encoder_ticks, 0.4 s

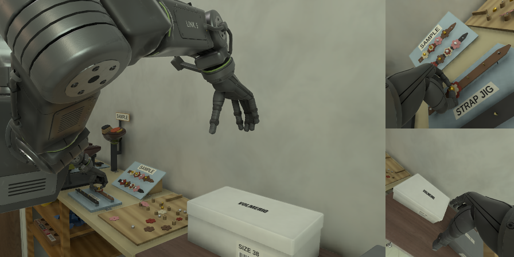R joints 37 121 -12 124 111 -64 26, 372 -372 419, 0 0 -100, 100 0 0, 81, tips 13 -10 103, 18 89 104, 3 90 105, -11 90 102, -24 88 86. L joints 84 82 -118 94 63 -20 32, 476 470 34, 1 0 -100, -100 1 -1, 5, tips 15 -26 91, 15 -49 92, 5 -37 53, -9 -36 47, -18 -35 43. Torso joints 759. Base. Camera -104 -767 494, 68 72 -13, 73 -68 2
2464,3426,1914,3458,3315,1321,2342,81,13,-10,103,18,89,104,3,90,105,-11,90,102,-24,88,86,2999,2978,700,3114,2768,1821,2409,5,15,-26,91,15,-49,92,5,-37,53,-9,-36,47,-18,-35,43,759,0,0,2048

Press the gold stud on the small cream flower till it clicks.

2464,3426,1914,3458,3315,1321,2342,81,13,-10,103,18,89,104,3,90,105,-11,90,102,-24,88,86,3013,2986,706,3124,2796,1797,2380,5,15,-26,91,15,-52,92,5,-37,58,-9,-35,50,-18,-33,48,759,0,0,2048
